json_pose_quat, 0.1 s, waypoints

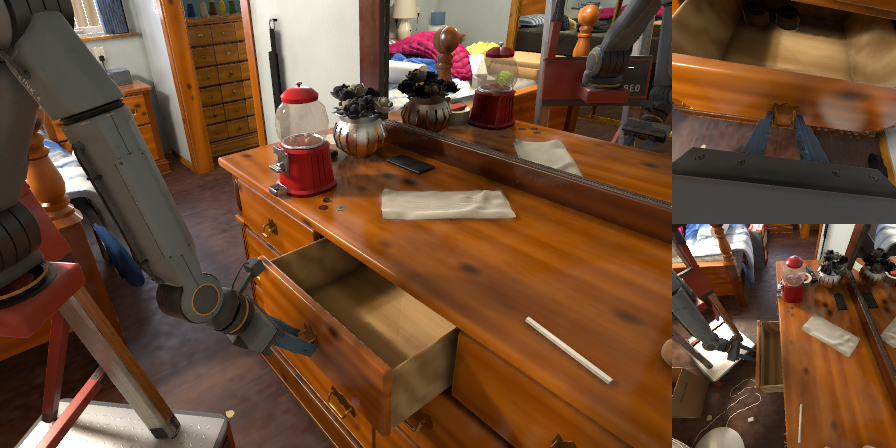R 598 67 711, 46 46 -76, 71 -71 0, 41. Camera 785 -546 1328, -15 86 -49, 99 15 -4
{"arm": {"position": [0.598, 0.067, 0.711], "rotation": [0.134, -0.866, -0.358, -0.323], "gripper": 0.041}}

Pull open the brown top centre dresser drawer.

{"arm": {"position": [0.542, 0.011, 0.710], "rotation": [0.131, -0.870, -0.355, -0.316], "gripper": 0.031}}
